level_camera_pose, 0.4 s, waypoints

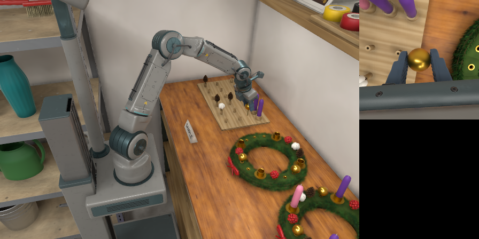R 311 779 1104, 30 94 16, 46 0 -89, 33. Base. Camera 909, -1 61 79, 100 2 0
R578695526530594516546500411033 B500500500

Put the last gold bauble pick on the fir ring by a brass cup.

R592697497532594511532500405031
